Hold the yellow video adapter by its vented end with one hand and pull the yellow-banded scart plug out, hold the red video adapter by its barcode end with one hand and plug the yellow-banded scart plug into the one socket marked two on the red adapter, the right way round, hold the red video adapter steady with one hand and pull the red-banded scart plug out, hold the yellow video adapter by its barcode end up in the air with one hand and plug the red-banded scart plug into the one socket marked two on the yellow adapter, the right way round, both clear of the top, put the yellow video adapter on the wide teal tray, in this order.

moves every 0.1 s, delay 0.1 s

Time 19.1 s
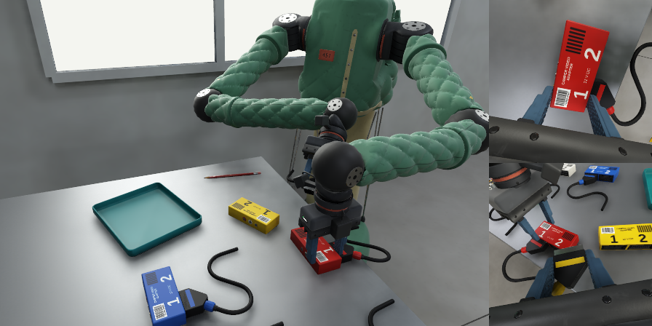C527 R542608426464561430411500545046e470595549 L543625390503600507590494544054e644581460

L503499509500486501500
L503499508500486500500
L503499508500487500500
L502499509500486500500
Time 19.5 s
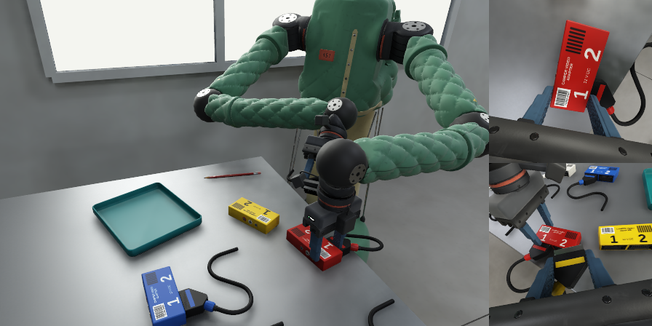C527 R542608426464561430411500545046e470595549 L544625392501600507581495558054e648583460

L502499509500486500500
L502499509500486500500
R499499500 L503499508500486500500
R497505495500501500500e501493496 L503499508500486500500
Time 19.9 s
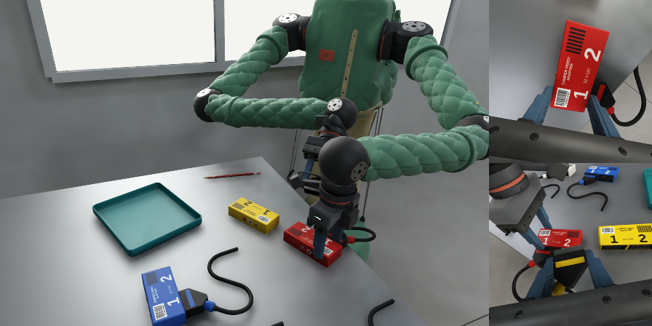C527 R542608426464561430411500545046e470595549 L545625395500600507568495573054e651585461

R494512490499501500500e498483494 L503499508500486501500
R492518488e497478493 L503499507500487501500
R492524489e497477493 L502499507500488500500
R496526493500500499500e500480492 L501499506500491500500
